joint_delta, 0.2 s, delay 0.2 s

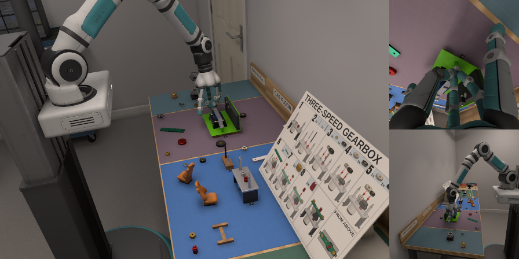R joints -27 44 102 -18 38 65, 546 192 61, 6 -19 -98, 92 -38 13, 1, tips 0 -7 145, 98 -32 141, 11 7 147, -4 5 145, -95 -31 142. Torso joints 772. Base. Camera 313 -1048 709, 10 85 -52, 98 -18 -11

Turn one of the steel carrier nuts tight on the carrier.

R500503499502496506499t500499498i508497494m494498497r499502499l489496493 T499 B500500500
